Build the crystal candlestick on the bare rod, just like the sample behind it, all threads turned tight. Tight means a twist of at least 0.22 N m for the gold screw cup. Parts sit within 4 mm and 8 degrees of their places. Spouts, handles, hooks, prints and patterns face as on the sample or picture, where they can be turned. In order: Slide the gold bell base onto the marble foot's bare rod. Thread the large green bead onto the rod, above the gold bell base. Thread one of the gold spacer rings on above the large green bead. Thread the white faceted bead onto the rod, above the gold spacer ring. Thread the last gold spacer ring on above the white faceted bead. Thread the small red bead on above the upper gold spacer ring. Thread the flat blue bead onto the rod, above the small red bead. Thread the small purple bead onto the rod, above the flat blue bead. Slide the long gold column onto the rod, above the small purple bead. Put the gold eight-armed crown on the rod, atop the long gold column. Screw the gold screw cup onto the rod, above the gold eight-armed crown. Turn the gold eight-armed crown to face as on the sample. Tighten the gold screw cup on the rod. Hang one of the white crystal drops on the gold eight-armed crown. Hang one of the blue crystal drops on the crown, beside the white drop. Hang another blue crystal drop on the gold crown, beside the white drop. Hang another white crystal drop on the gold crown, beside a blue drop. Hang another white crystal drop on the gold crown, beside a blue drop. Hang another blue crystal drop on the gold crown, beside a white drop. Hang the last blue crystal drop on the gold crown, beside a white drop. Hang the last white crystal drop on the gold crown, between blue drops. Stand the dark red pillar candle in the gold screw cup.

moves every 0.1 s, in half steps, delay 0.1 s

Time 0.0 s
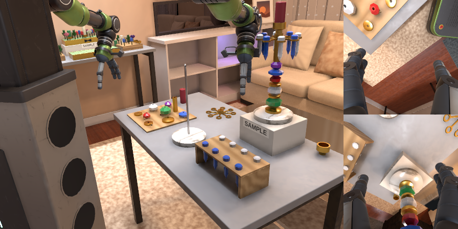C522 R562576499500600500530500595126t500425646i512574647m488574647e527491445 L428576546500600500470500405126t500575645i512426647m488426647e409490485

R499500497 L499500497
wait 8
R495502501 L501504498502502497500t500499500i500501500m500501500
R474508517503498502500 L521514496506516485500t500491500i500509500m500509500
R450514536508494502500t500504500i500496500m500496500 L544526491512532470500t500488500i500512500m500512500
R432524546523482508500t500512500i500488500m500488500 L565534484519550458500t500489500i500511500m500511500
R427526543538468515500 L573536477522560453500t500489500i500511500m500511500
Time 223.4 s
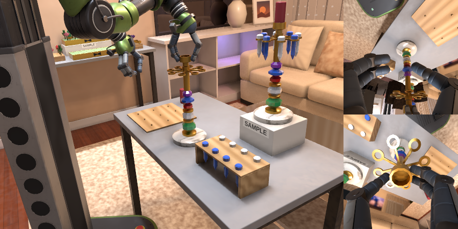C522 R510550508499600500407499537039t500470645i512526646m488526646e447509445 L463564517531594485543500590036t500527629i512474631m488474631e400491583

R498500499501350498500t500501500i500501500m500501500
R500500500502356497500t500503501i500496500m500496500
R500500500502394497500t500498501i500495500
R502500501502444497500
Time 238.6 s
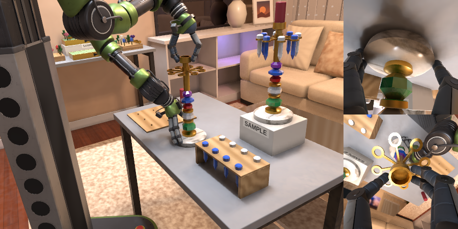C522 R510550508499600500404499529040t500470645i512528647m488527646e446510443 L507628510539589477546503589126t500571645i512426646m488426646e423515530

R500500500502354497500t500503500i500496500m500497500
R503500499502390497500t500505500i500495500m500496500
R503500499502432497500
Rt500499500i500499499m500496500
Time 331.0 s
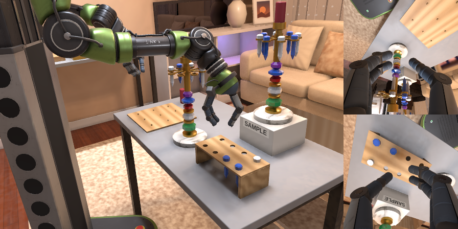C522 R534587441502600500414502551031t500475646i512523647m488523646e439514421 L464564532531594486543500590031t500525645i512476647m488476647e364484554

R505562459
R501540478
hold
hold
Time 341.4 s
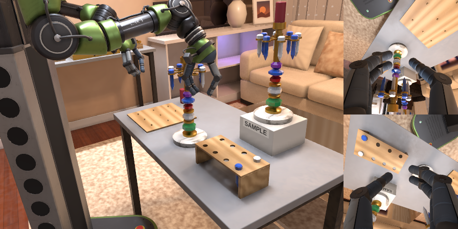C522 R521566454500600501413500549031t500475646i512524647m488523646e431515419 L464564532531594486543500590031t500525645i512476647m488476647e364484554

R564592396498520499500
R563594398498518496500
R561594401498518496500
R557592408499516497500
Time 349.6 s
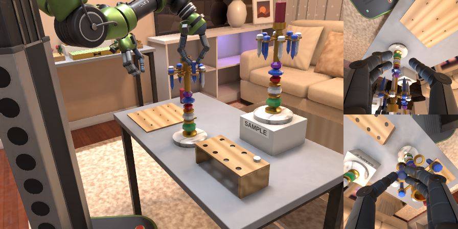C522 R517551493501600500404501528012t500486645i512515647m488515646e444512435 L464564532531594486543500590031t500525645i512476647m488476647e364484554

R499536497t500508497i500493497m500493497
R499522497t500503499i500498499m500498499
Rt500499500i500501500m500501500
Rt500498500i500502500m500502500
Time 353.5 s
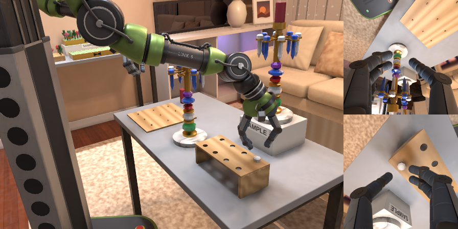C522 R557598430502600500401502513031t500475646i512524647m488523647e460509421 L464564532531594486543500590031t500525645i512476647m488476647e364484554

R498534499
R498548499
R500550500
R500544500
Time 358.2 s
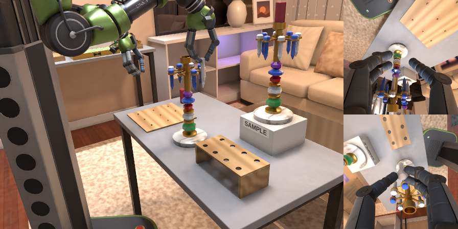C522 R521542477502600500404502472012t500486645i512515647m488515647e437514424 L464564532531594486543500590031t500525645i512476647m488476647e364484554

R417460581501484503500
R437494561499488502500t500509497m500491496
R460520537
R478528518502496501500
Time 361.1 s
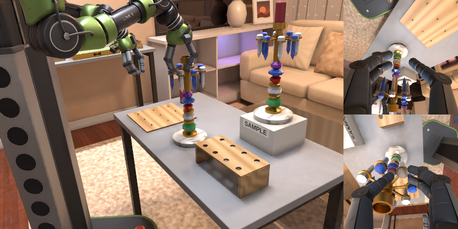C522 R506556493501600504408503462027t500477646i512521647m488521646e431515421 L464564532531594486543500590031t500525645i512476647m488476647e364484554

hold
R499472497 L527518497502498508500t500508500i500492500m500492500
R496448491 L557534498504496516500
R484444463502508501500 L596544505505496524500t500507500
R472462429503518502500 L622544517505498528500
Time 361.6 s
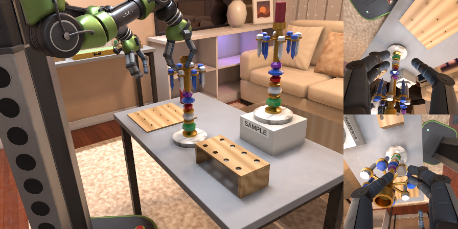C522 R506552492501600504408503462027t500477646i512521647m488521646e431515421 L468567532527595487542501591044t500531645i512470647m488470647e366488549

R458492396506530501500 L636538536503500527500
R450516379506540501500 L637532558502504524500
R446530372508546502500 L627532580501506522500
R443536370508550502500 L613536597502506517500
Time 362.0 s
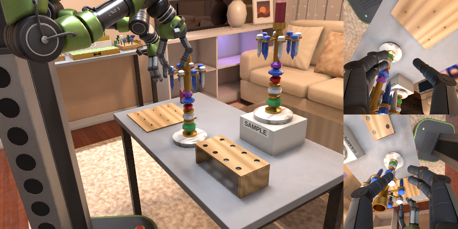C522 R500550477502600507403503477027t500477646i512521647m488521646e423515412 L488573537513598488541505591047t500533645i512468647m488468647e385505529

R443538370509552501500 L598546611502506513500
R443538370509554501500 L584554619503506511500
R443540370509554501500 L566560626504504509500
R443540370508554502500 L554562630505502507500
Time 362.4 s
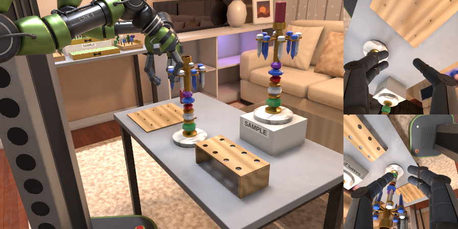C522 R491555457503599512400503506027t500477646i512521647m488521646e406511400 L504581554505599488544509589047t500533645i512468647m488468647e408513523

R443540370506550501500 L540560636506502506500
R444538373506548501500 L531556640504500505500
R447534387504540500500 L519552644504500505500
R455530405504532500500 L510548647504500505500
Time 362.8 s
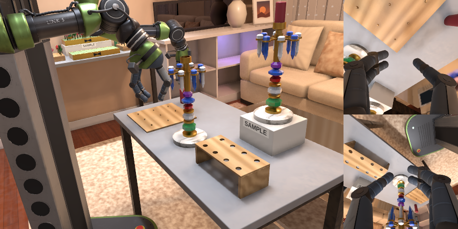C522 R483561437506599515405501532027t500477646i512521647m488521646e388503396 L511590575501599490544509589047t500533645i512468647m488468647e426515526

R469520438502520501500 L501544648507500504500
L493540648507498504500
R494506487 L484538641
L480536627505498503500
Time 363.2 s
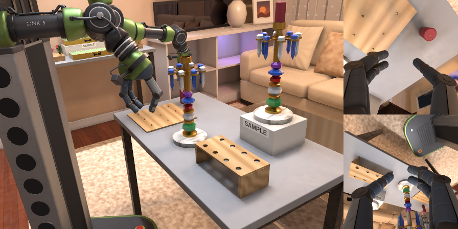C522 R478564427507598516410500543027t500477646i512521647m488521646e376498402 L511596598499600492544508589047t500533645i512468647m488468647e439514535

L478538598506498501500
L482536568
L487528539
hold
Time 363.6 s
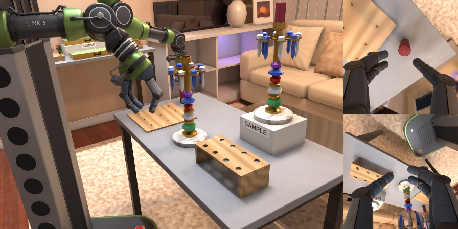C522 R478564427507599516410500543027t500477646i512521647m488521646e376498403 L509602613498600494543506590047t500533645i512468647m488468647e446512544

L497508505502500501500
hold
hold
L498500499
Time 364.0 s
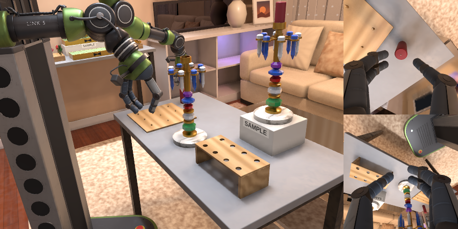C522 R478564427507599516410500543027t500477646i512521647m488521646e376498403 L508603615497600495543506590047t500533645i512468647m488468647e447511546

hold
hold
L498520499
L498538499
L498552499
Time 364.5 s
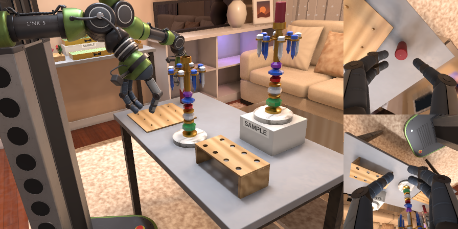C522 R478564427507599516410500543027t500477646i512521647m488521646e376498403 L508604615497600495543506590047t500533645i512468647m488468647e447511546

L498556499
L500548500
L500540500
L500530500
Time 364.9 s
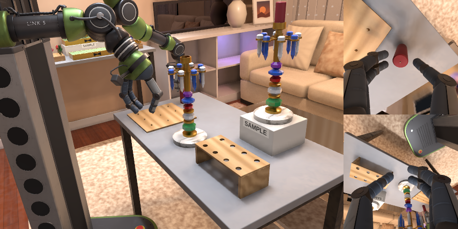C522 R478564427507599516410500543027t500477646i512521647m488521646e376498403 L508612615497600495543506590047t500533645i512468647m488468647e451510550

L498522499
L498514499
hold
hold
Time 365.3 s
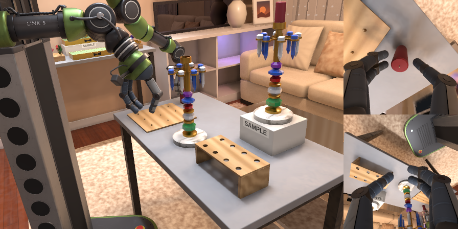C522 R478564427507599516410500543027t500477646i512521647m488521646e376498403 L508615615497600495543506590047t500533645i512468647m488468647e453508552

Lt500496500i500504500m500505500
Lt500495500i500505500
L500504500t500495500i500505500m500505500
Lt500495500i500505500m500505500
Lt500495500i500505500m500505500
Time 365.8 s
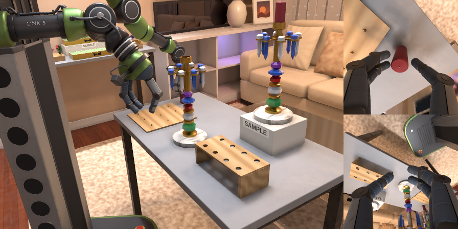C522 R478564427507599516410500543027t500477646i512521647m488521646e376498403 L508616615497600495543506590039t500529645i512472647m488473647e453508553

Lt500495500i500505500m500505500
Lt500495500i500505500m500505500
Lt500495500i500505500m500505500
Lt500498500i500505500m500506500
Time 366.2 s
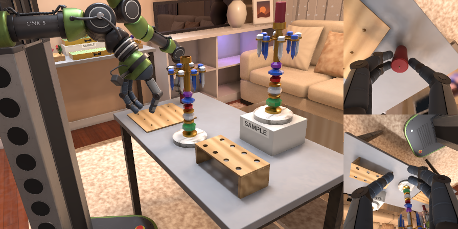C522 R478564427507599516410500543027t500477646i512521647m488521646e376498403 L508616615497600495543506590028t500523645i512478647m488478647e454508553

Lt500501500i500505500m500500499
Lt500495498i500503499m500504498
Lt500486495i500508497m500510497
Lt500479492i500512495m500515495
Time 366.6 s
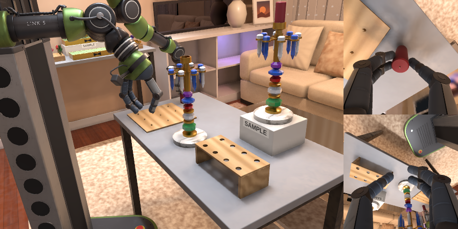C522 R478564427507599516410500543027t500477646i512521647m488521646e376498403 L508616615497600495543506590025t500523645i512481647m488479646e454508553

Lt500484494i500510496m500512496
hold
Lt500486495i500511496m500513496
hold
hold
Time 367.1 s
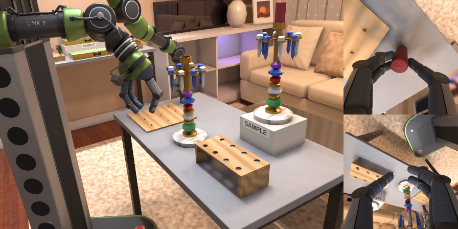C522 R478564427507599516410500543027t500477646i512521647m488521646e376498403 L508616615497600495543506590023t500520645i512481646m488480647e454508553

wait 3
L500502500
hold
hold
L501476498
L501448491
L502416473500504500500
L501394450500506500500
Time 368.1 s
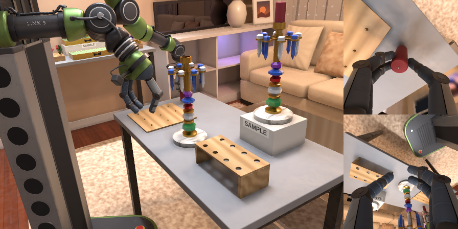C522 R478564427507599515410500543027t500477646i512521647m488521646e376498403 L508611615497600495543506590023t500520645i512481646m488480647e452509551

L500380428500510500500t500485495i500512496
L499374417500512500500t500483494i500513495m500515495
L500372412500514500500t500481493i500515494m500517494
L499372409498516499500t500480492i500516494m500518494
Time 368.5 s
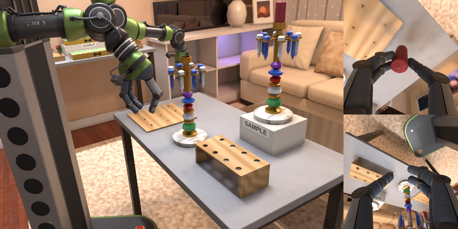C522 R478564427507599516410500543027t500477646i512521647m488521646e376498403 L509593605497600496547505588022t500520645i512481646m488480647e441514538

L500374408498518499500
L500374408497518501500
L502374409499518502500
L501374410499518502500
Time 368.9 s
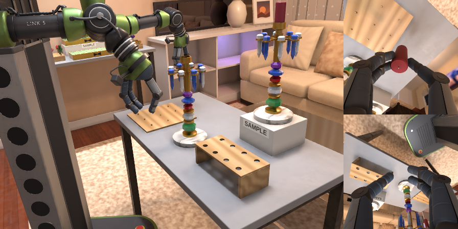C522 R478564427507599516410500543027t500477646i512521647m488521646e376498403 L509573590497600496555505583022t500520645i512481646m488480647e431515529

L502376409500518500500
L502376409498518499500
L500380403497518501500
L501384397497518501500
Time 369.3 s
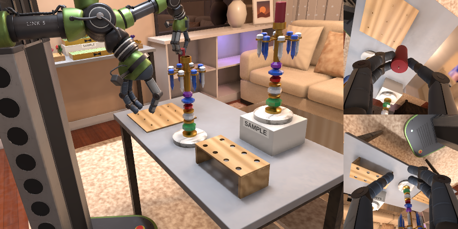C522 R478564427507599516410500543027t500477646i512521647m488521646e376498403 L509553576497600496563505577022t500520645i512482646m488480647e425515526

L502394388499518502500
L503404382499518502500
L504418373500518500500
L504430364498518499500
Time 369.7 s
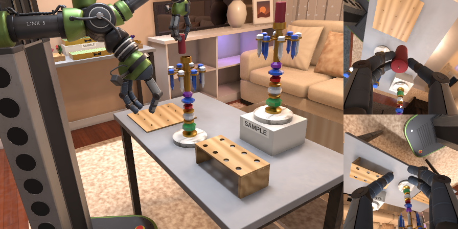C522 R478564427507599516410500543027t500477646i512521647m488521646e376498403 L509536559496600497570505571022t500520645i512482646m488480647e423515526

L506446356497516501500
L507460352497516501500
L507474347497516501500
L507486347497516501500
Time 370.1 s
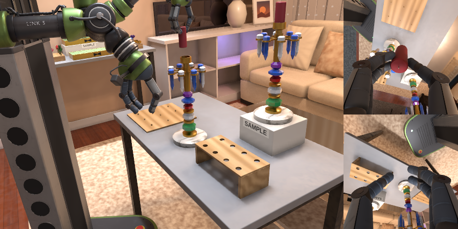C522 R478564427507599516410500543027t500477646i512521647m488521646e376498403 L510528537496600497577505564022t500520645i512482646m488480647e424515527

L507496352498514499500
L507502363498512499500
L505512390
L505518420
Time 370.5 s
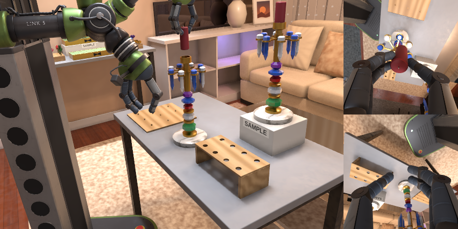C522 R478564427507599516410500543027t500477646i512521647m488521646e376498403 L511526515495600497581505558022t500520645i512482646m488480647e428515528

L502516453499502502500
hold
hold
L499504497
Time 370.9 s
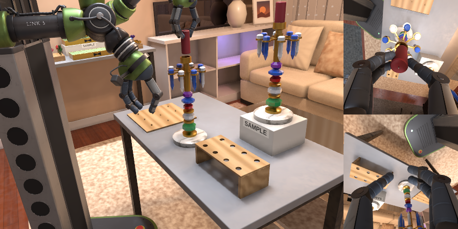C522 R478564427507599516410500543027t500477646i512521647m488521646e376498403 L511528507495600497582506557022t500520645i512482646m488480647e430515527

hold
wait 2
L499506502
L498510503499500502500
L496514502498500503500
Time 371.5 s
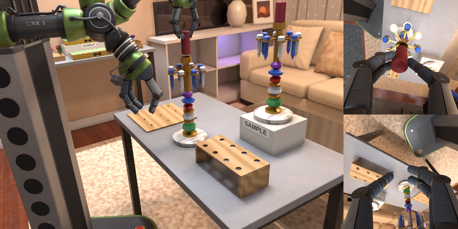C522 R478564427507599516410500543027t500477646i512521647m488521646e376498403 L511529507495600497582506557022t500520645i512482646m488480647e430515527

L497514501
L497514501
L500514500
L499516502
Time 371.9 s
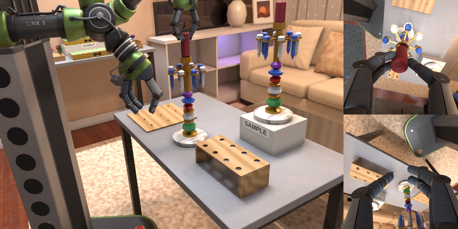C522 R478564427507599516410500543027t500477646i512521647m488521646e376498403 L511531507493600496582508557022t500520645i512482646m488480647e430515527

L499516502
hold
hold
hold
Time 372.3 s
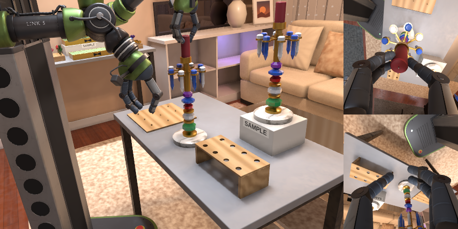C522 R478564427507599516410500543027t500477646i512521647m488521646e376498403 L511533507493600496582508557022t500520645i512482646m488480647e429515527

L498502499
Lt500481493m500518493
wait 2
L499508502
L499514502
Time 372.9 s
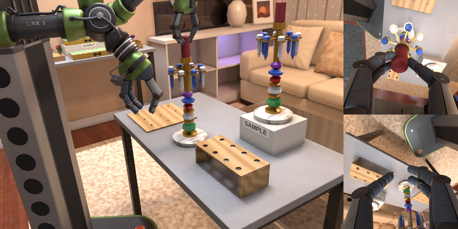C522 R478564427507599516410500543027t500477646i512521647m488521646e376498403 L511533507493600496582508557022t500520645i512482646m488480646e429515528

L499516502
L497514501t500486495i500512496m500514496
L498510499t500495499i500504499m500505499
Lt500501500i500499500m500499500
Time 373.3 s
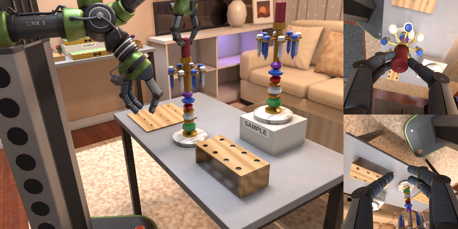C522 R478564427507599516410500543027t500477646i512521647m488521646e376498403 L511535507493600496582508557022t500520645i512482646m488480647e428515528

Lt500502500i500498500m500498500
L499504502t500503500i500497500m500497500
Lt500504500i500496500m500496500
Lt500511500i500488500m500490500
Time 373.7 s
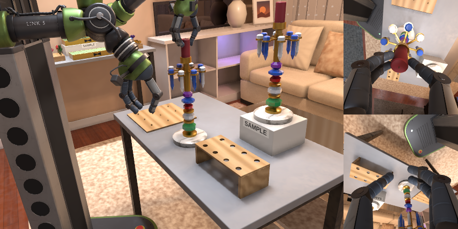C522 R478564427507599516410500543027t500477646i512521647m488521646e376498403 L511535507493600496582508557028t500523645i512479647m488477647e428515528

Lt500509500i500490500
Lm500494500
hold
hold
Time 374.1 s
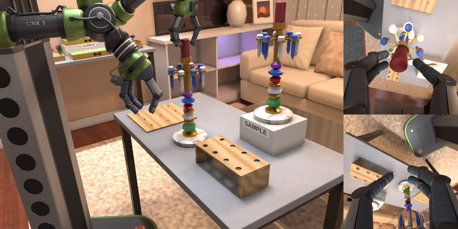C522 R478564427507599516410500543027t500477646i512521647m488521646e376498403 L511536507493600496582508557047t500533645i512468647m488468647e428515528

hold
L483498525
L469492554
L458488589
L462482614
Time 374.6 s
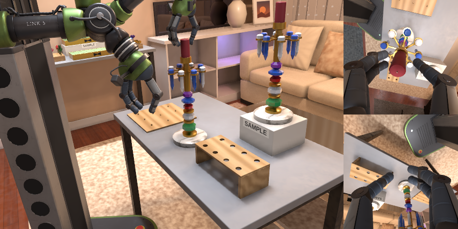C522 R478564427507598516410500543027t500477646i512521647m488521646e376498403 L509535511493600496582508557047t500533645i512468647m488468647e425515529

L488480629
L522480630
L562480616
L594482602
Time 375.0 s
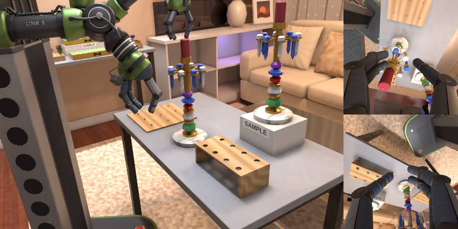C522 R478564427507598516410500543027t500477646i512521647m488521646e376498403 L508532530493600495582508557048t500533645i512468647m488468647e420515528

L615484584
L623486571
L612488555
L592490544
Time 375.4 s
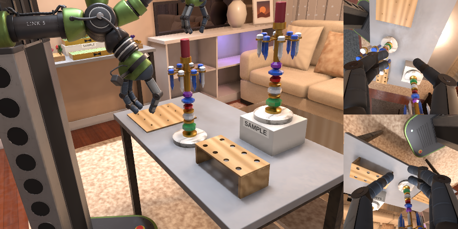C522 R478564427507599516410500543027t500477646i512521647m488521646e376498403 L525529543493600496582509557048t500533645i512468647m488468647e437515528

L559494527
hold
L510500503
L502500501
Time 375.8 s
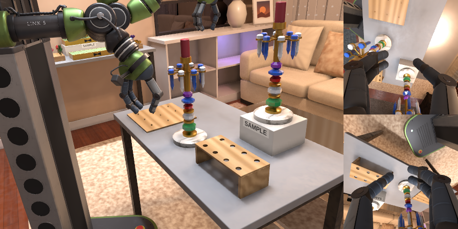C522 R478564427507599516410500543027t500477646i512521647m488521646e376498403 L535528548493600496582508557048t500533645i512468647m488468647e449513530

hold
hold
hold
hold
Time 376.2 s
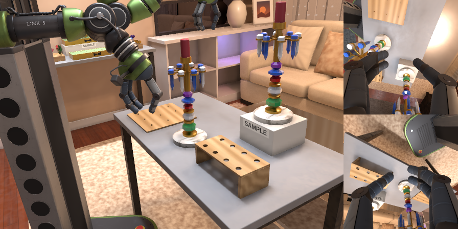C522 R478564427507599516410500543027t500477646i512521647m488521646e376498403 L535528548493600496582508557048t500533645i512468647m488468647e449513530

hold
hold
hold
hold
